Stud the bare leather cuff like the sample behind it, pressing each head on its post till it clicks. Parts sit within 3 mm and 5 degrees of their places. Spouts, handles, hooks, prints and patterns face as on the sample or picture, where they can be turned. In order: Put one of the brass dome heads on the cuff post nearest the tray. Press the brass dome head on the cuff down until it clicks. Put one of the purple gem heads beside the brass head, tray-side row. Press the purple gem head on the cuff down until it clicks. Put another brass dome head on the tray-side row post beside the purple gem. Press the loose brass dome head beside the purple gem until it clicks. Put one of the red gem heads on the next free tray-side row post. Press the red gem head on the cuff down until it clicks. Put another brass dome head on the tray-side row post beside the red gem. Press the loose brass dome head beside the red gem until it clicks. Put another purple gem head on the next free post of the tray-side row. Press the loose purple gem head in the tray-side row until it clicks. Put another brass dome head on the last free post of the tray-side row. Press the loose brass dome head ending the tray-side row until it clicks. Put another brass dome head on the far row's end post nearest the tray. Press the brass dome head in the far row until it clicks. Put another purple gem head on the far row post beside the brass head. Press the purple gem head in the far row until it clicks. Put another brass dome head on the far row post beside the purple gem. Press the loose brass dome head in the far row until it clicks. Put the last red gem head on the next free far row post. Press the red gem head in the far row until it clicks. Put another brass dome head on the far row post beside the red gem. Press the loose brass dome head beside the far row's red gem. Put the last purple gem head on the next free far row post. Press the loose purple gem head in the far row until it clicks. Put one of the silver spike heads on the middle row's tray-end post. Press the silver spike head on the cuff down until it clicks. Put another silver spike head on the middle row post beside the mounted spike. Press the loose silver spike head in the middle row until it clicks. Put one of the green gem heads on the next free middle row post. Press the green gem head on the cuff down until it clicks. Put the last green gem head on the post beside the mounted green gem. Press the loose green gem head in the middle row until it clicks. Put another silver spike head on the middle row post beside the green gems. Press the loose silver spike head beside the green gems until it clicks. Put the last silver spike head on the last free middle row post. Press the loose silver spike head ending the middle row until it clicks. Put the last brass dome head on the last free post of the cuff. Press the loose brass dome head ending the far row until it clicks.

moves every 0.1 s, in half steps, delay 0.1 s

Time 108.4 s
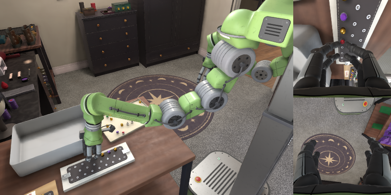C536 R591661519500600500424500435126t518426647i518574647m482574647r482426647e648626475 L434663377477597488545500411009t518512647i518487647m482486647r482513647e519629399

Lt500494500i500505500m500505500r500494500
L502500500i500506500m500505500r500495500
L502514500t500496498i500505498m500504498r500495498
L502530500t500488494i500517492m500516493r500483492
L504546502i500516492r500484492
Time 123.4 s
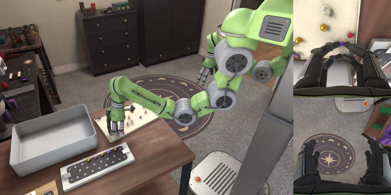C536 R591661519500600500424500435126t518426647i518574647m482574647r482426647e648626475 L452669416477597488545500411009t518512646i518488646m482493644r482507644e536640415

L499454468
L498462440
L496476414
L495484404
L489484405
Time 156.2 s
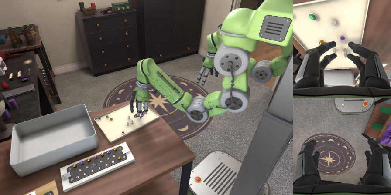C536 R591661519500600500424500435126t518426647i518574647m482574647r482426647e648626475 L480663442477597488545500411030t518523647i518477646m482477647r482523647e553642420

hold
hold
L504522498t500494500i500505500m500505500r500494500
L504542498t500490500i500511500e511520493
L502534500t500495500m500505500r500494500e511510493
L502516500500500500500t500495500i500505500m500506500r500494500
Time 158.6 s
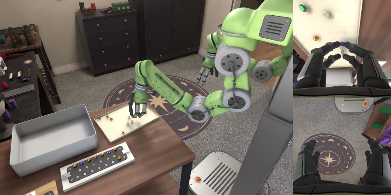C536 R591661519500600500424500435126t518426647i518574647m482574647r482426647e648626475 L478662438477597488545500411009t518513646i518488646m482490645r482509645e553641418

L463488405t500495498i500508497m500502499r500498499
L463490405t500494498m500503499r500497499
L465494405i500509497m500503499
L465494405r500498499
L463492405
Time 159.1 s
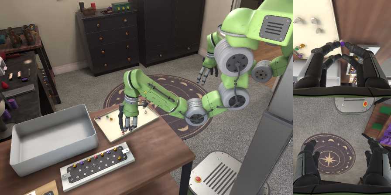C536 R591661519500600500424500435126t518426647i518574647m482574647r482426647e648626475 L467660409477597489545500411009t518513646i518488646m482492644r482507644e547640412

L465492407
L465492405
L465494405
L465496409
L473504428
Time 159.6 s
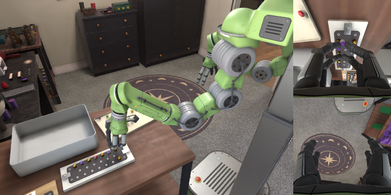C536 R591661519500600500424500435126t518426647i518574647m482574647r482426647e648626475 L457658383477597489545500411009t518513647i518489646m482492644r482506644e537637403

L483508451
L494506476
Le512468503
hold
hold
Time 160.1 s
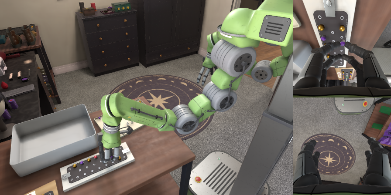C536 R591661519500600500424500435126t518426647i518574647m482574647r482426647e648626475 L453660371477597488545500411009t518513647i518489646m482492644r482506644e532636398

Le513466505
Le513466505
Le513466505
Le513466505
Le513466505
Le512466503
Le512466503
L502498502
hold
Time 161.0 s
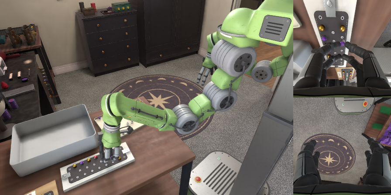C536 R591661519500600500424500435126t518426647i518574647m482574647r482426647e648626475 L453660371477597488545500411009t518513647i518489646m482492644r482506644e532636398

hold
hold
L500512500
L498528498
L500526498
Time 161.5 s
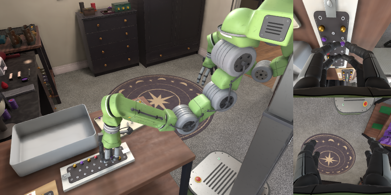C536 R591661519500600500424500435126t518426647i518574647m482574647r482426647e648626475 L452662372477597488545500411009t518513647i518489646m482492644r482506644e532637399

L502516500
hold
L504500502
hold
hold
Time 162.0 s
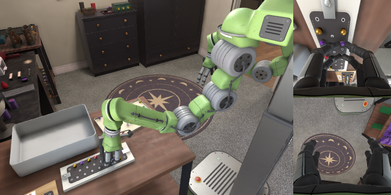C536 R591661519500600500424500435126t518426647i518574647m482574647r482426647e648626475 L452666372477597488545500411008t518513647i518489646m482492644r482506644e533639399

hold
L502498500t500497499i500504499m500501500
L502496500t500501500i500501500m500501500r500499500
Li500499500m500499500r500501500
L502496500t500502500i500498500m500498500r500502500
L504488500t500502500i500498500m500497500r500503500
L508478501t500502500i500497500r500503500
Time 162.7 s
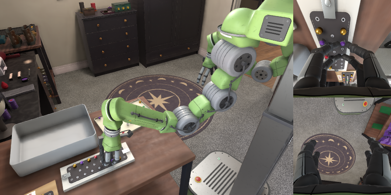C536 R591661519500600500424500435126t518426647i518574647m482574647r482426647e648626475 L452665372477597488545500411011t518515647i518487647m482492644r482507644e533639399

L508482501i500497500m500496501r500505501
Lm500495502r500506502
Lr500506502
Lm500496502
Lt500496500i500503500m500501501r500499501
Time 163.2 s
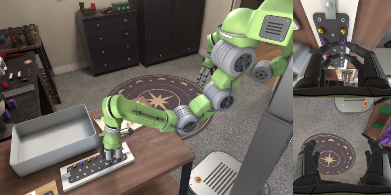C536 R591661519500600500424500435126t518426647i518574647m482574647r482426647e648626475 L453663372477597488545500411017t518517647i518484647m482486646r482514646e533638399

Lt500494500i500506500m500504501r500496501
Lt500494500m500505500
Lt500494500i500506500m500506500r500495500
Lt500494500i500506500m500506500r500494500
Lt500494500i500506500m500506500r500494500
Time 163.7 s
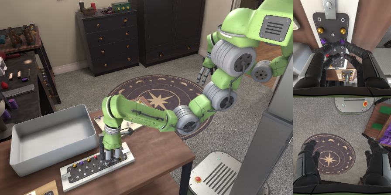C536 R591661519500600500424500435126t518426647i518574647m482574647r482426647e648626475 L453663372477597488545500411005t518510647i518489647m482489647r482511647e533638399

L502500500i500505500m500505500r500494500
L502514500t500492496i500511495m500510495r500490495
L502528500t500486493i500520490m500519490r500482490
L504540500
L504554500t500491497i500513495m500511496r500490496
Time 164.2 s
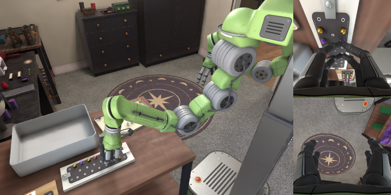C536 R591661519500600500424500435126t518426647i518574647m482574647r482426647e648626475 L453663372476596488545500411000t518505647i518493647m482495646r482506646e533638399

L502556500t500493497i500512495m500509496r500491496
hold
hold
hold
L500518502t501494499i500513496r500491496
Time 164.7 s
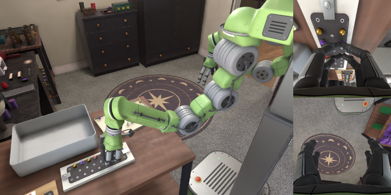C536 R592661519499600500424499435126t518426647i518574647m482574647r482426647e648626475 L453664372475596488545500411000t517505645i518491647m482494647r482506647e533639399

L500488504t501500500i500506498m500503498r500497498
L503470514t501510500i500495499m500492499r500508499
L509460529t501517500i500485500m500484500r500516500
L518470561i500484500m500484500r500516500
L523486588t500509501r500511501
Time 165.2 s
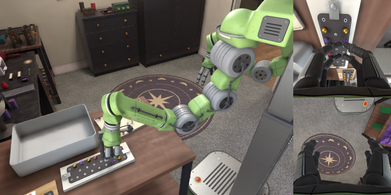C536 R590661519500600500424500435126t518426647i518574647m482574647r482426647e648626475 L453661374477597488545500411003t518510646i518491646m482491646r482509646e533637400

L521498596i500495500
L519502597
L519506597
L519508597
Re500502500 L521508596e519498530
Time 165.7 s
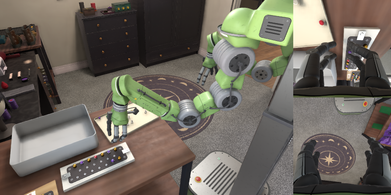C536 R591661519500600500424500435126t518426647i518574647m482574647r482426647e648626475 L458659400477596488545500411029t518522647i518477646m482477646r482522647e538638410

L521506596
L521502596
L521502596
L519502597
L519502595
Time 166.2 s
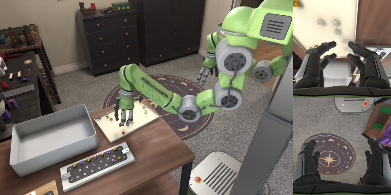C536 R591661519500600500424500435126t518426647i518574647m482574647r482426647e648626475 L462660425477596487545499411029t518522647i518477646m482477646r482522647e542638419

L521504594
L519504593
L515506575
L513506551
L508504523
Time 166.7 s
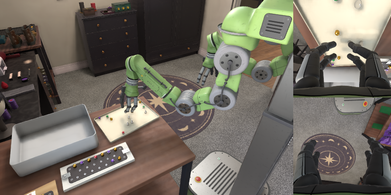C536 R591661519500600500424500435126t518426647i518574647m482574647r482426647e648626475 L467662452477596487545499411029t518522647i518477646m482477646r482522647e541638428

hold
hold
hold
hold
hold
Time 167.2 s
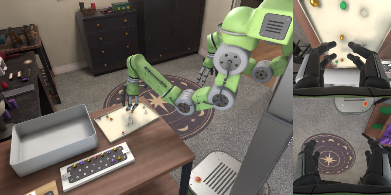C536 R591661519500600500424500435126t518426647i518574647m482574647r482426647e648626475 L468662455477597488545500411029t518522647i518477646m482477646r482522647e541638429

hold
hold
L500498498
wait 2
L502500500
hold
L502502500t500496500i500502500m500502500r500497500
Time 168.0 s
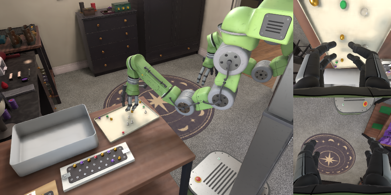C536 R591661519500600500424500435126t518426647i518574647m482574647r482426647e648626475 L467663455477597488545500411029t518522647i518477646m482477646r482522647e541638429

L502522500t500494500i500508500m500508500r500491500
L504540502t500494500i500510500m500510500r500495500
L504532502t500494500i500505500m500504500r500495500
L502516500t500495500i500505500m500505500r500495500
Lt500497499i500504499m500504499r500495499
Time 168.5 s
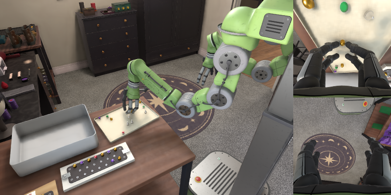C536 R591661519500600500424500435126t518426647i518574647m482574647r482426647e648626475 L468669456477597488545500411014t518516647i518485647m482485646r482517647e542642428

L502500498t500494498i500509497m500509497r500490497
Lt500494497m500508497
Li500508497r500493498
Lt500494498
hold
Lr500498499
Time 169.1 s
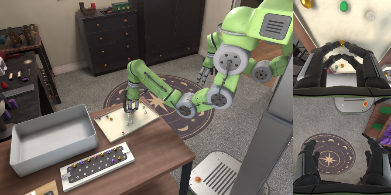C536 R591661519500600500424500435126t518426647i518574647m482574647r482426647e648626475 L468670455477597488545500411009t518512646i518488646m482493644r482506645e542642428

Li500508497
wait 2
L502498500
L502490500
L502478496
L498464484
L493458469
L484468439
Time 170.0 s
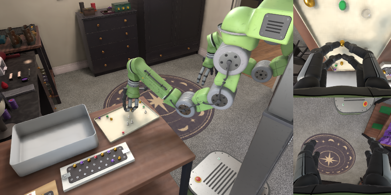C536 R591661519500600500424500435126t518426647i518574647m482574647r482426647e648626475 L467665454477597488545500411009t518512646i518488646m482493644r482506644e542640428

L477486412
L476494400
L474494396
L474492396
L474492398
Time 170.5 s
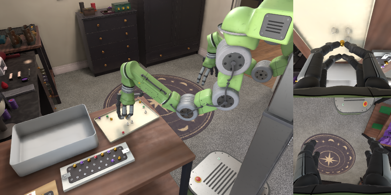C536 R591661519500600500424500435126t518426647i518574647m482574647r482426647e648626475 L462661431477597489545500411009t518512646i518488646m482493644r482506644e540639420

L476494398
L476492398
L476490398
L474488398
L474492398
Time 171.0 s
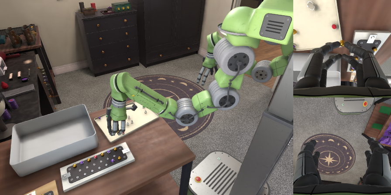C536 R591661519500600500424500435126t518426647i518574647m482574647r482426647e648626475 L455659403477597489545500411009t518512646i518488646m482493644r482506644e536638411

L476494398
L476496398
L477498404
L483504423
L491508449
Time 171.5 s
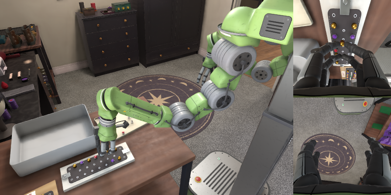C536 R591661519500600500424500435126t518426647i518574647m482574647r482426647e648626475 L448658378477597489545500411009t518512646i518488646m482493644r482506644e528634399

L498504476
hold
L502498500
hold
hold
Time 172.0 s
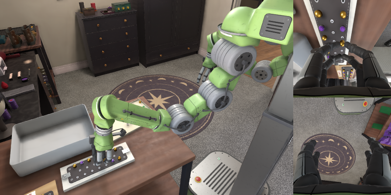C536 R591661519500600500424500435126t518426647i518574647m482574647r482426647e648626475 L446660368477597488545500411009t518512646i518488646m482493644r482506644e527634396

hold
L504514502e498518500
L504528504e502524502
L504526502e504516504
L502514502e506504501
L504508500
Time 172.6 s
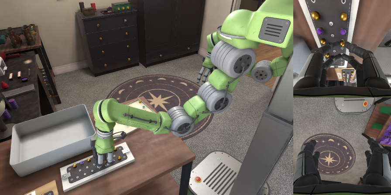C536 R591661519500600500424500435126t518426647i518574647m482574647r482426647e648626475 L446664369477597488545500411009t518512646i518488646m482493644r482506644e527637397

hold
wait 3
L502498500t500497499i500504499m500501500r500499500
Lt500499500i500501500m500501500r500499500
Lt500501500i500499500m500499500r500501500
L502496500t500502500i500498500m500498500r500502500
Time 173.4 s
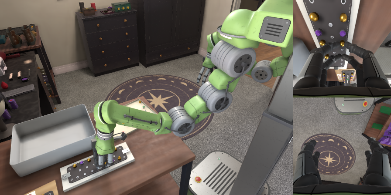C536 R591661519500600500424500435126t518426647i518574647m482574647r482426647e648626475 L447666368477597488545500411010t518513647i518487646m482492644r482507645e528637397

L502488500t500502500i500498500m500497500r500503500
L502482500t500503500i500497500m500497500r500503500
L502486500i500498500m500496501r500506501
Lm500495501r500506501
Li500499500m500495501r500506501
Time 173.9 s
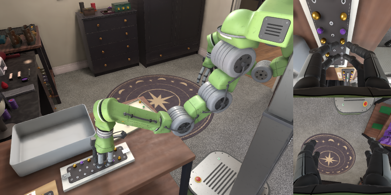C536 R591661519500600500424500435126t518426647i518574647m482574647r482426647e648626475 L446663368477597488545500411016t518517647i518484646m482488645r482512645e527636397

Lm500496501r500504501
Lt500496500i500502500m500500501r500499501
Lt500494500i500504500m500502501r500497501
Lt500494500i500504500m500503501r500496500
Lt500494499i500505500m500504500r500495500
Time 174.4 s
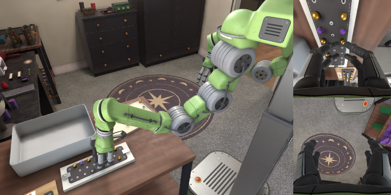C536 R591661519500600500424500435126t518426647i518574647m482574647r482426647e648626475 L446663368477597488545500411011t518512647i518486646m482486646r482514647e527636397

Lt500494500i500505500m500505500r500495500
Lt500495500i500505500m500505500r500495500
Lt500496500i500505500m500505500r500495500
Li500505500m500505500r500495500
L502500500t500498499i500501499m500501499r500499499
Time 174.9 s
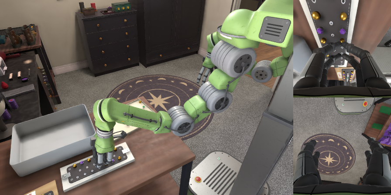C536 R591661519500600500424500435126t518426647i518574647m482574647r482426647e648626475 L446663368477597488545500411000t518506647i518492647m482491647r482508647e527636397

L502514500t500489495i500514493m500513494r500486493
L502532500t500482491i500523487m500522488r500477487
L504544500t500485493i500520490m500518491r500482490
L504556502t500486494i500519491m500517492r500484492
L502558502t500485493i500520491m500518491r500483491
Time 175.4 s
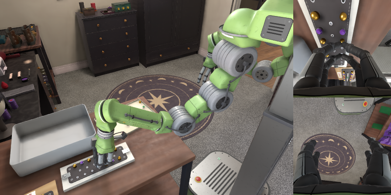C536 R592661519499600500424499435126t518426647i518574647m482574647r482426647e648626475 L447664368475596488545500411000t518505646i518492646m482494646r482505646e528637397

L500558502t501485493i500522490m500519490r500481490
L500558502t501484492i500524488m500520489r500480489
Li500525488m500521488r500479488
L500552502
L500520502t501491496i500517493m500513493r500488493
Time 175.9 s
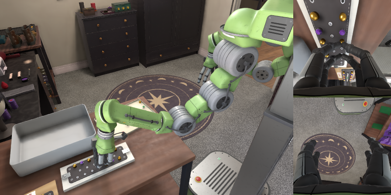C536 R592661519499600500424499435126t518426647i518574647m482574647r482426647e648626475 L447664368475596488545500411000t517505646i518491646m482494646r482505646e527637396

L502488504t501506500i500500499m500496499r500505499
L506468516500506500500t501517501i500487501m500484501r500517501
L509458529498514502500t501518501i500484501m500483501r500517501
L516470537498524502500
L516486541500532500500i500494500
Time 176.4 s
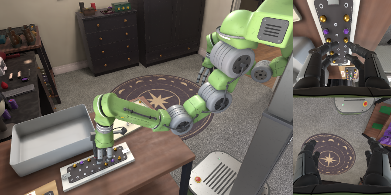C536 R590661519500600500424500435126t518426647i518574647m482574647r482426647e647626475 L447660372477597489541500409019t518518647i518483646m482483646r482517646e527635397

L512496541502534500500t500501500
L510500539500536500500
L512502541500536500500
L512498543500536500500
L514498543500534500500
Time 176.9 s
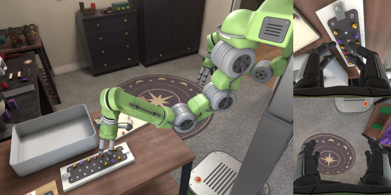C536 R591661519500600500424500435126t518426647i518574647m482574647r482426647e648626475 L450659384474597498506500400030t519523647i518477646m482477646r482523646e531636401

L516498541502534500500
L514498541502536500500
L514500543500536500500
L514500541500534500500
L516502541500534500500
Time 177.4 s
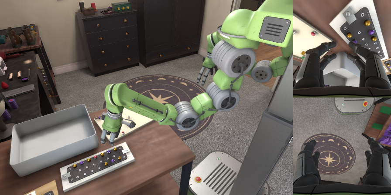C536 R591661519500600500424500435126t518426647i518574647m482574647r482426647e648626475 L453658396475597506473499404030t519523647i518477646m482477646r482523646e534636404

L516502543502536500500
L516504543502536500500
L514502541500536500500
L516502541500534500500
L516502541500534500500
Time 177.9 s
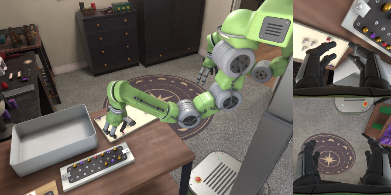C536 R591661519500600500424500435126t518426647i518574647m482574647r482426647e648626475 L456660407478597514445500416030t519523647i518477646m482477646r482523646e537636406

L518504540500536500500
L516508543502534500500
L516516541502530500500
L512512525500518500500
hold
